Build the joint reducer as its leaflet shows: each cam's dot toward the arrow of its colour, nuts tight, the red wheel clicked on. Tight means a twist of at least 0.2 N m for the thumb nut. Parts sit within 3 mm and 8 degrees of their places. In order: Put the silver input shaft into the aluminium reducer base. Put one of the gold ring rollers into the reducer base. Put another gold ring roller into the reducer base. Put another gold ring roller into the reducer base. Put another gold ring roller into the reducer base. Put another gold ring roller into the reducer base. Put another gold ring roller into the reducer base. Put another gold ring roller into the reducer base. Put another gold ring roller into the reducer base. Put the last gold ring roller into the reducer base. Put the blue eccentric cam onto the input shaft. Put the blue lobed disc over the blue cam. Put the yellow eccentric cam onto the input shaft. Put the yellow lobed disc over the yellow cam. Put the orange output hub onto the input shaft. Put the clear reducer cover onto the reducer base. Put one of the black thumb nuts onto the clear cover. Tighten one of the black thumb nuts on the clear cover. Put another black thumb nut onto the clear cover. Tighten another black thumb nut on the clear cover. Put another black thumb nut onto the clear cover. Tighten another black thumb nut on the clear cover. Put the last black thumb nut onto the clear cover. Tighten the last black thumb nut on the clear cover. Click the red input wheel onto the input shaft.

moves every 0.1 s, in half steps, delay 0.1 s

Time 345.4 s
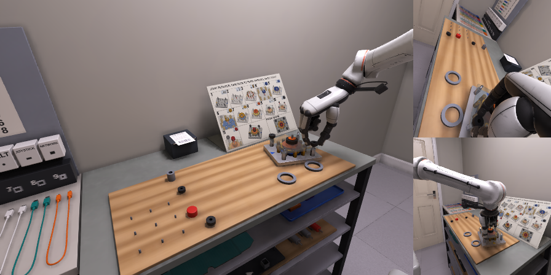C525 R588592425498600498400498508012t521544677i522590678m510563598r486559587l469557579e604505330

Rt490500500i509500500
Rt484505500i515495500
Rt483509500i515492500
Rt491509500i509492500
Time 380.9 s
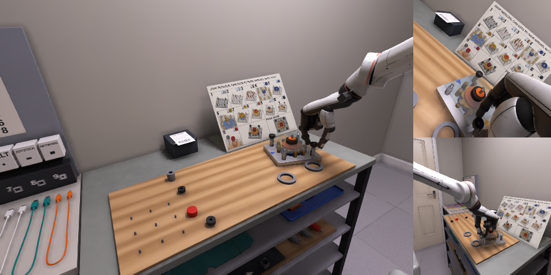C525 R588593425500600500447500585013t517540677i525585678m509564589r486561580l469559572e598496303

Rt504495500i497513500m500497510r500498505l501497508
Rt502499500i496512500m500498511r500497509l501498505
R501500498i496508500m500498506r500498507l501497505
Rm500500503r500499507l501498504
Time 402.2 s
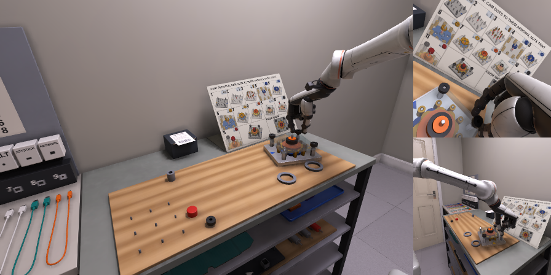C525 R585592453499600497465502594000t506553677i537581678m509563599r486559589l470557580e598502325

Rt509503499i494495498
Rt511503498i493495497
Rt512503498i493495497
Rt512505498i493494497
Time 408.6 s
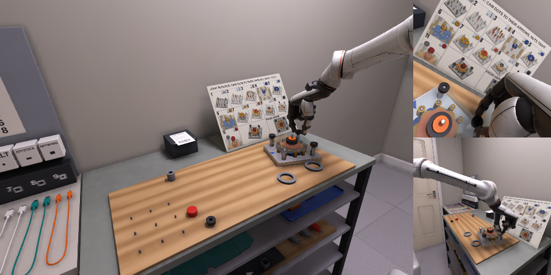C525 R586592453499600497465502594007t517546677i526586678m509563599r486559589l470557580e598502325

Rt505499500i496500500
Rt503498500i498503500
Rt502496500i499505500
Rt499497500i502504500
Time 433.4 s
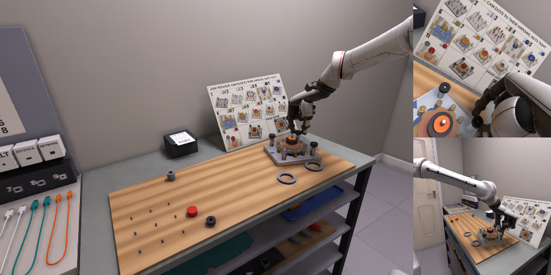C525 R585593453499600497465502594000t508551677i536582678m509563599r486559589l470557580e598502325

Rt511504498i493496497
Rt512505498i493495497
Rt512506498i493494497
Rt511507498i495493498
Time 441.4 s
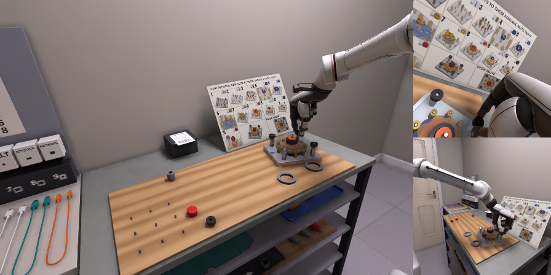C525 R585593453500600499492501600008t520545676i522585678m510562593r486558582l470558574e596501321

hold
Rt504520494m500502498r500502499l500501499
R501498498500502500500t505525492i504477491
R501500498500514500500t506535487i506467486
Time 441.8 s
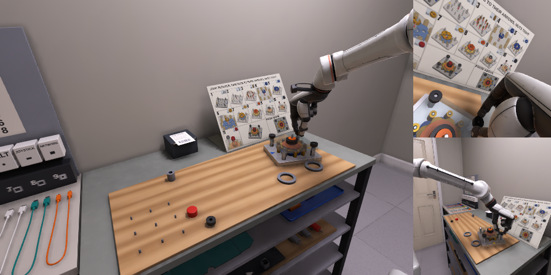C525 R585593453501600499493501600009t520545676i522586678m510564590r486560580l469559572e596501321

R501500498500526500500t506536486i506466485r500501499
R501498498500532500500t506537486i505465485
R499498497500532500500t508536486
R498498499501530498500
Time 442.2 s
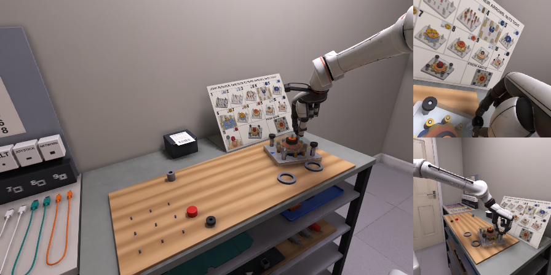C525 R585593453499600499514501599008t518546676i527585678m510564589r486561579l469560572e594500320

R500498500501528498500
R500498500501518498500t511537486
hold
Rt513537486
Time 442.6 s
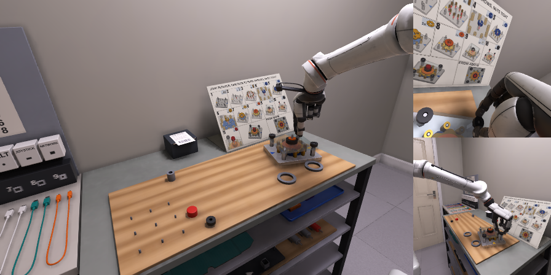C525 R585593453500600500528500596008t517545676i527584678m510564589r486561579l469560572e593501321

hold
R501498498500502500500t514535487i501469486
R501498498500514500500t513531489i500472488
R501498496500524500500t513528490i500475490
R501498498500528500500t512527491i503478492
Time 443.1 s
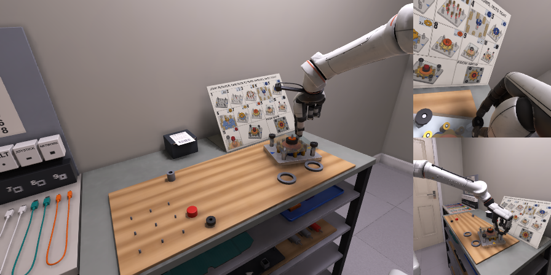C525 R585593453500600500534500594008t520545676i522584678m510564589r486561579l469560572e592501321

R499498497500528500500t509525492i503480493
R499498497499528497500t508524492i503481493
R499500497499526497500t507523493
R501498498500516500500t506522493
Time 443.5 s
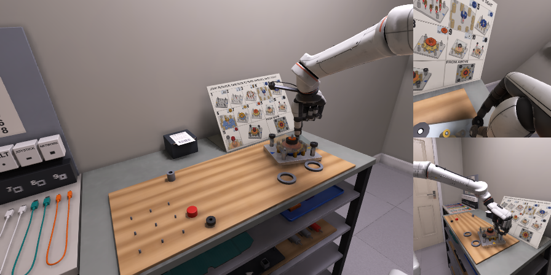C525 R585593453500600500553500585008t524545676i522585678m510564589r486561579l469560572e590502324

R501498498i503481494
Rt505521494
Ri503482494
Rt504515496i502487496
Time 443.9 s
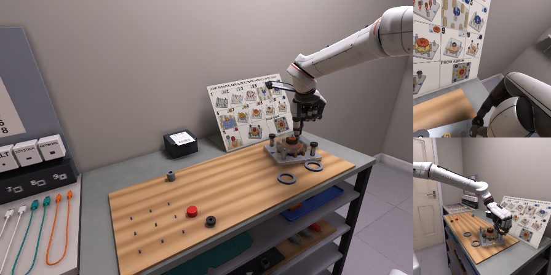C525 R585593453500600500556500583009t524545676i522585678m510564589r486561579l469560572e590502324

Rt501504499i500496499
Rt500499500i500501500
Rt500499500
Rt501498500i500502500
Rt500498500i499502500
Rt500494500i499507500m500500503r500499502l500499502
Rt498493500i499507500m500497506r500499505l501498505
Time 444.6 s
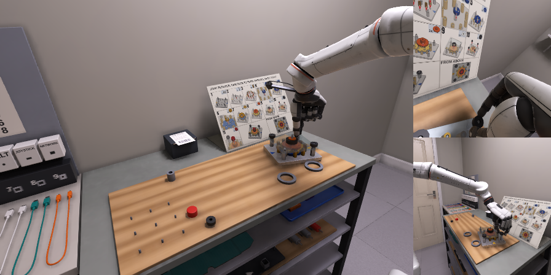C525 R585593453500600500556500583014t524541677i522590678m510564590r486560580l469559572e590502324

Rt498493500m500496508r500498505l502496506
Rt498495500m499500507r500498509l501498507
Rt498497500m499500505r500499506
Rm499500504r500500505l500500504
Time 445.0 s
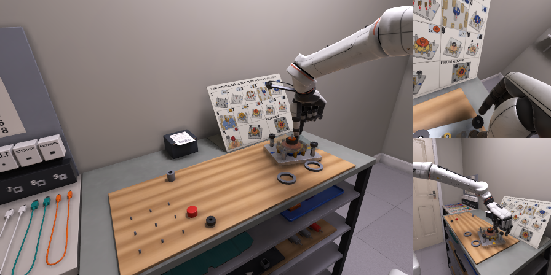C525 R585593453500600499557500582023t522535677i521596678m509562598r486558589l469556580e590502324

Rt499500500m500500503r500500503
Rm500500503r500500503l500500502
Rt499501500m500500503l501500502
Rt499502500m500500503r500499502l501500502
R500494500m500501503
R500490500500496500500t500502500
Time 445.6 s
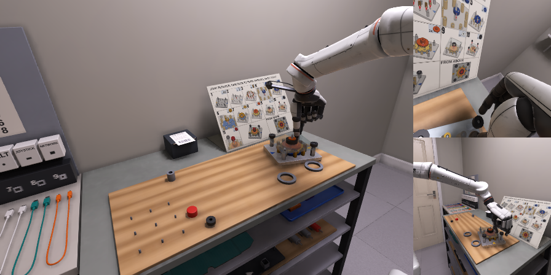C525 R585593453500600499557500582022t520535677i521596678m509561603r486557593l470556584e590502324

R500490500500484500500t501502500
R501492498500470500500
R501496498500464500500
R503496499500464500500
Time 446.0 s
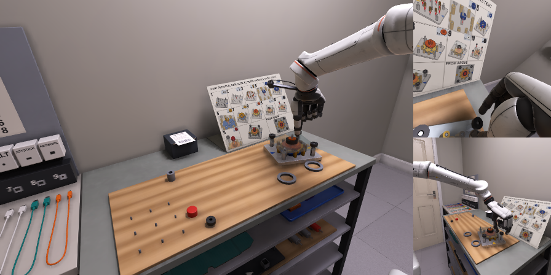C525 R585592453501600499543501590020t521537677i521596678m509561605r486557594l470556584e592501322

R501496498500464500500
R501498498501466503500
R501498498501464503500
R503498499501464503500
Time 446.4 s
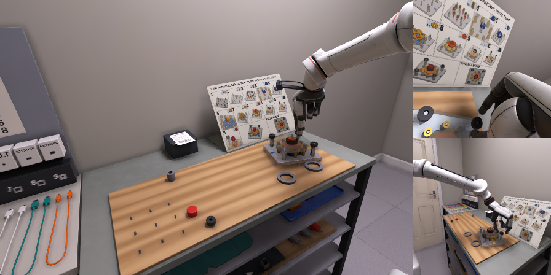C525 R585592453501600499518501598020t521537677i521596678m509562605r486557594l470556584e594500320

R501498498501464503500
R501498498499464502500
R501496498499464502500
R503498499501464503500
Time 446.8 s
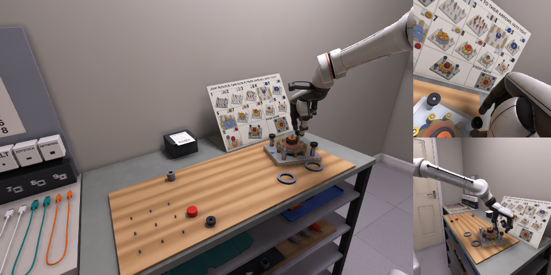C525 R585591453501600499490502599020t521537677i521596678m509562605r486557594l470556584e596501321

R503498499501466503500
R500500500499468502500
R500502500499480502500
R501506498
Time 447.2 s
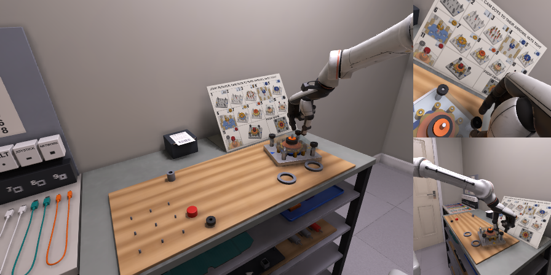C525 R585591453501600499466501594020t521537677i521596678m509562605r486557594l470556584e598502324

R499508496
R501506498
R501502498
hold
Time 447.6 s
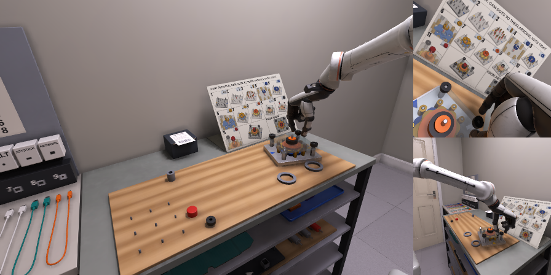C525 R585593453501600499465501594020t521537677i521596678m509562605r486557594l470556584e598502324

hold
Ri500498500
Rt500504500i500494500
Ri500494500
Rt500505500i500493500
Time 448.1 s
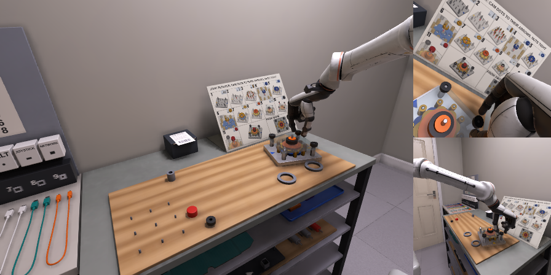C525 R585593453501600499465501594016t521540677i521592679m509562605r486557594l470556584e598502324

Rt500504500i501493500
Rt500504500i501493500
Rt500504500i500498499
Rt500501500i500496499
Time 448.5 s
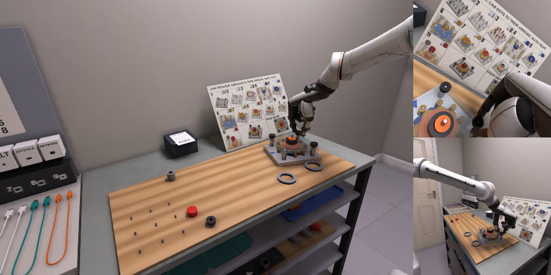C525 R585593453501600499465501594010t521543677i522587679m509562605r486557594l470556584e598502324

Rt501508498i502489497m500500499r500500498l500500499
Rt501515496i503482495m500499495r500500496l500500496
Rt502520494i504477492r500500496l501500496
R499500497500506500500m500500495r500500496l501501496
R499500497502516501500t502520494m500500495r500500496l501501496
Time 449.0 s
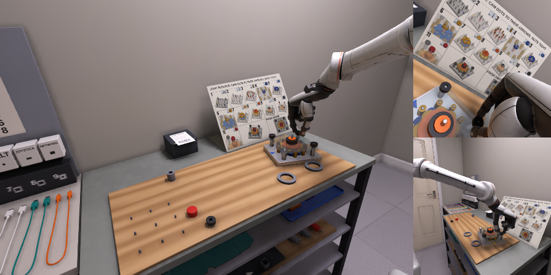C525 R585593453500600499467501594007t521545676i523585678m509561600r486557589l470556580e598502324

R499500497502524501500r500500496
R499500497500526500500m500500496r500501496l500501497
R500500500501524498500t505520494m500500496r500501496l500501497
R501500498501524498500
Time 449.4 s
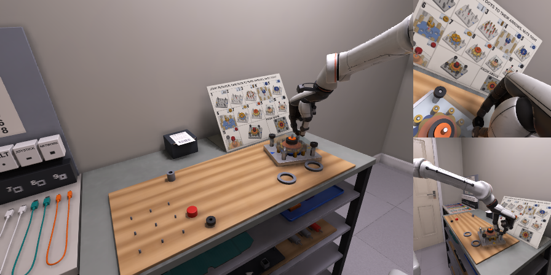C525 R585593453500600499484501599008t518545676i523585678m509562595r487557584l470558576e596501322

R501500498503518499500t507520494m500500496r499501496l500501497
hold
Rt509520494m500501497r499502498l500501498
hold
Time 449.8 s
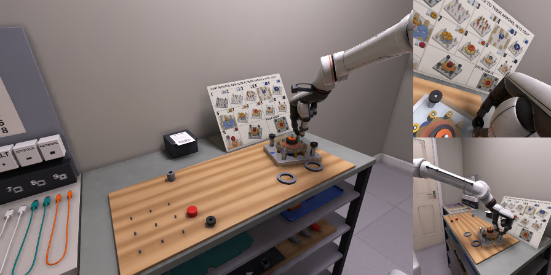C525 R585593453500600500492500600008t517544676i523585678m509562591r486559581l469559573e596501321

Ri502479493m500502498r500502499
R501500498500510500500t511531489i505469488m500501499r500502499
R501500498500522500500t511536487i506464485
R499500497500528500500t512537486i505463484
R497500497500530500500t511537486i500464483
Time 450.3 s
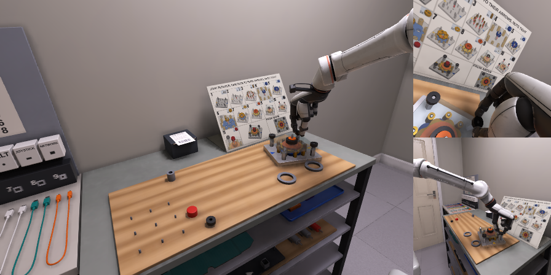C525 R585593453500600500502500600008t517545676i527584679m509564589r486561580l469559572e595501320

R499500497500532500500t514537486i505464484
R497500497501532498500
R497500497501524498500t516537486
hold
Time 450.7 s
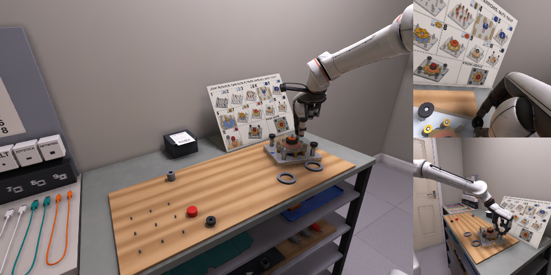C525 R585593453500600500524500597007t515545676i524584678m510564589r486561580l469559572e593501320

R499500497498504499500
Rt518537485
hold
hold
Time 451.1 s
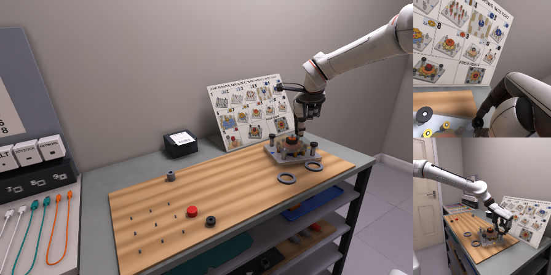C525 R585593453500600499526500597007t516545676i524584678m510564589r486561580l469559572e593501321

R499500497500510500500
R501498498500522500500t518537485i505465484
R501498498500528500500
R499500497500532500500
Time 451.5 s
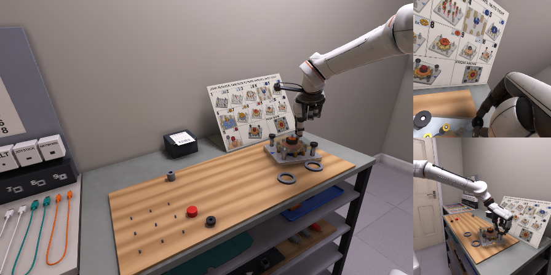C525 R585593453500600500538500593007t518545676i524584679m510564589r486561580l469559572e592501321

R498498499501524498500
R498498499499512497500t518538485
hold
hold
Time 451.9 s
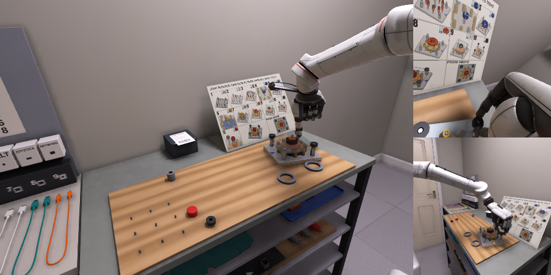C525 R585593453501600500547500588007t517545676i525583678m510564589r486561580l469559572e591502323

Rt514527491i502474490
Rt504508498i500492498
Rt500499500i500501500
Rt500499500i501501500
Rt501499500i501502500
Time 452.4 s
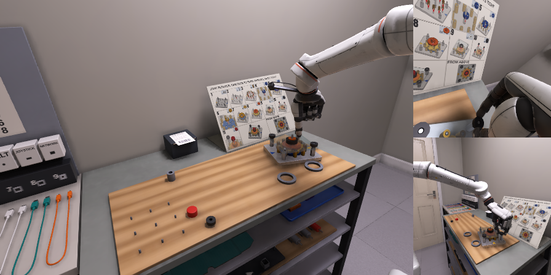C525 R585593453501600499547500588011t516543676i525586679m510564589r486561580l469559572e591502323

Rt501498500i500502500
Rt502494500i499507499m500499503r500499502l500499502
Rt504492500i498510499m500499508l500498505
Rt505492500i497508499m500497510r500497509l500498504
Rt505494501i498503500m499499510r500498506l501498507
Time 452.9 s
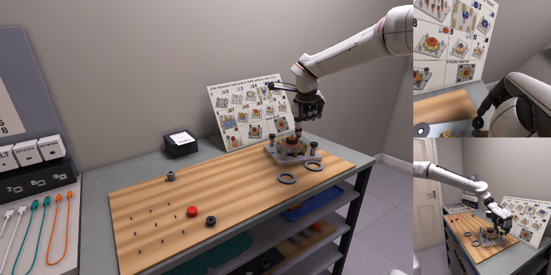C525 R585593453501600499548500588020t519537676i523594678m510562595r486560582l469557575e591502323

Rt504498501m499500508l501500505
Rt501501500r500500503l501500504
Rt500502500l500500502
Rt500503500m500500502r500500503l500500502
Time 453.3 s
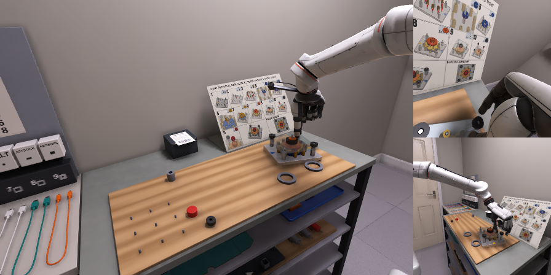C525 R585593453501600499548500588024t523534677i522596678m509561604r486558589l469557581e591502323

Rr500500503l500500502
R501496498t499503500r500500503l501500502
R501478498r500500503l501499501
R495458494500498500500l501499501
R483446482500494500500
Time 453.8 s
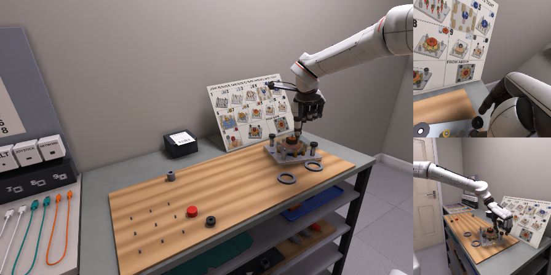C525 R585590453501600499548500588020t522537677i522596678m509561605r486557593l470556584e591501322

R467448465500488500500
R447460442500480500500t500501500
R432476424500478500500
R425488418500478500500
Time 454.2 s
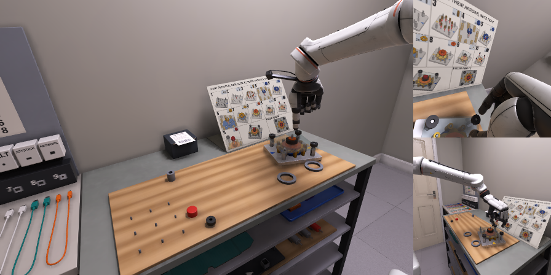C525 R576581444501600500538500593020t522537677i522596678m509561605r486557594l470556585e592498310

R423496417497478501500
R423502417497478501500
R423506419497480501500
R424508420497480501500
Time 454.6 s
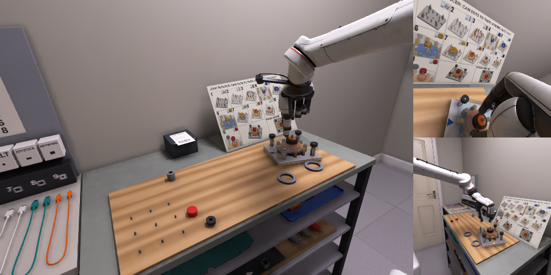C525 R560580426502600501523499597019t522538677i522596678m509561605r486557594l470555585e594496297

R425510418497480501500
R425512418497482503500
R424512420497482503500
R424514420497482501500
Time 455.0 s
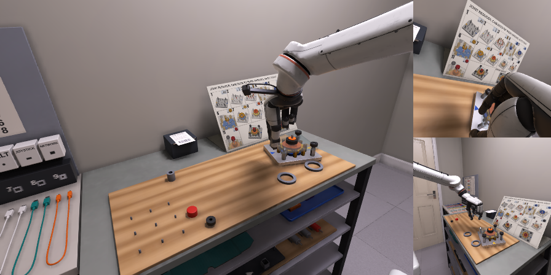C525 R543583409501600501509499600019t522538677i522596678m509561605r486557594l470555585e598496288

R423514419497482501500
R424516420497482503500
R425518418495480503500
R426516420496480501500
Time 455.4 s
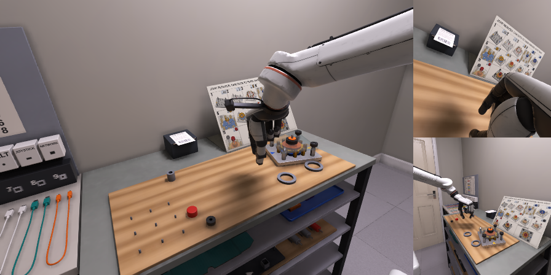C525 R527586391502600501495499600019t522538677i522596678m509561605r486557594l470555585e602496285

R424518420497482501500
R424520422497482503500
R426522422497480503500
R428524423497480501500
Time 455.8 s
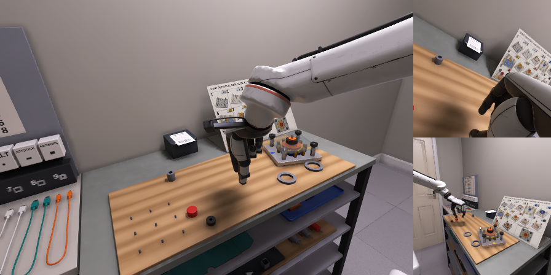C525 R510590374502600501481499598019t522538677i522596678m509561605r486557594l470555585e603496287

R428526423497480501500
R435530434497482503500
R448534444497484503500
R464536461497490503500
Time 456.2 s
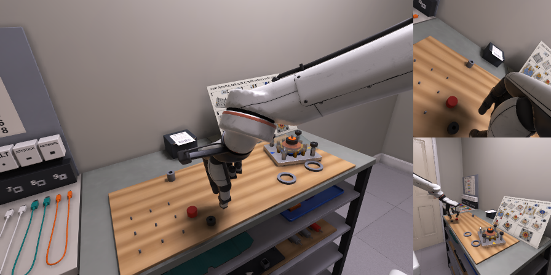C525 R496596359502600501468499595019t522538677i522596678m509561605r486557594l470555585e599496290

R479534479
R492522491
hold
hold
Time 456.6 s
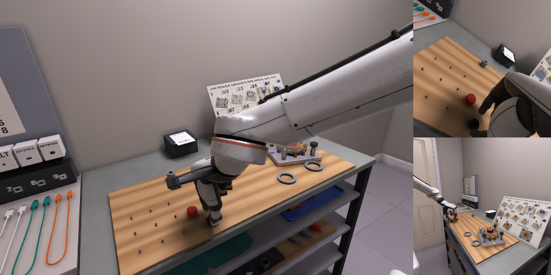C525 R491602354501600501465500594019t522538677i522595678m509561605r486557594l470555585e596496291

hold
hold
hold
R503498503
hold
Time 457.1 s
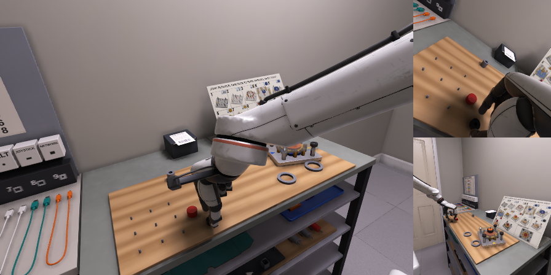C525 R491602354500600500465500594019t522538677i522595678m509561605r486557594l470555585e596496291

hold
R500502500
R500508500
R502514501
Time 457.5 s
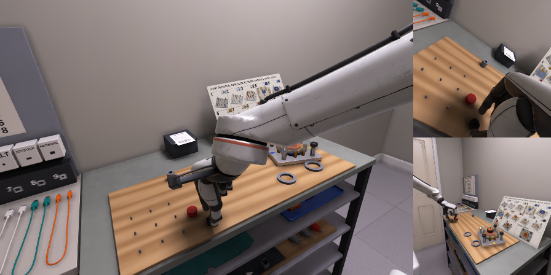C525 R492602355500600500465500594019t522538677i522596678m509561605r486557594l470555585e596496291

R502518501500498500500
R502518501
R502514501
R502510501
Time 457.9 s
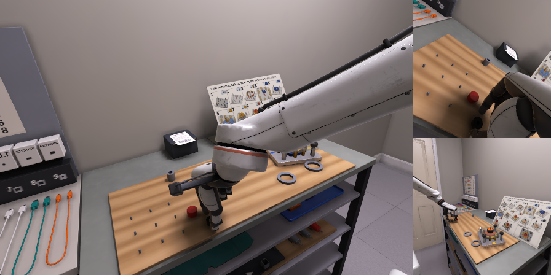C525 R492606355501600500465500594019t522538677i522595678m509561605r486557594l470555585e594496292

hold
Ri499500500
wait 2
Rt500505500i500495500
Rt500511500i501489500
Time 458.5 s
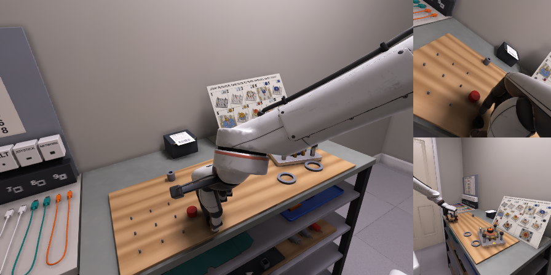C525 R491607355500600500464500593019t522538677i522595678m509561605r486557594l470555585e594496292

Rt500512500i501488500
Rt500501499i500497499
Rt500504498i500495498m500501498r500500498l500500498
Rt501506497i501493497m500499495r500500496l501500496
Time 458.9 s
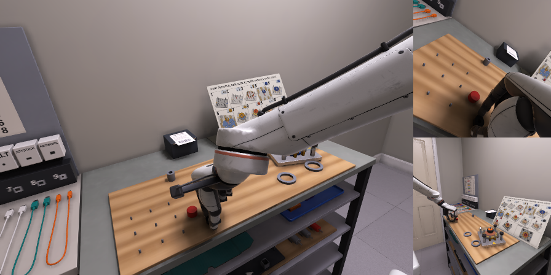C525 R492607355500600500465500594010t521545676i522589678m509562605r486557594l470556584e594496292

Rm500499495
Rt501506499m500500495r500500496l501501496
Rm500500495r500500496l501501496
R501494498r500500496
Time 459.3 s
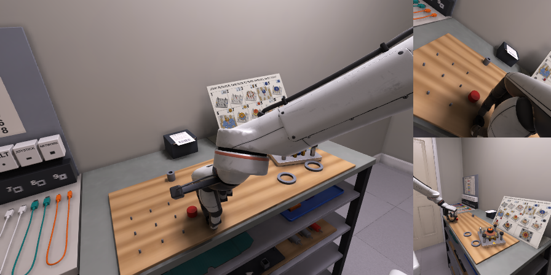C525 R492607355500600500465500594008t522546676i522588678m509562599r486557588l470556579e594496292

R501484498m500500496r499501496l500501497
R503466503m500500496r499501496l500501497
R510446509
R526436525500502500500m500500496r500501496l500501497
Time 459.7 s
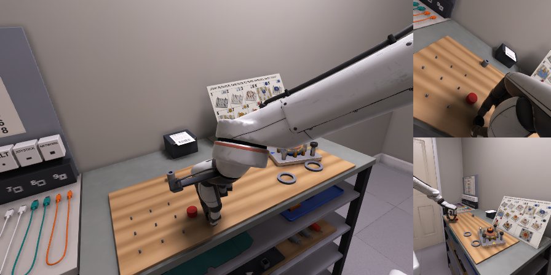C525 R492600355500600500465500594008t522546676i522588678m509562594r486558584l470558575e597496291

R546438546500504500500
R564448562500506500500m500501497l500501498
R573460569500506500500m500502498r500502498
R579468575501506498500
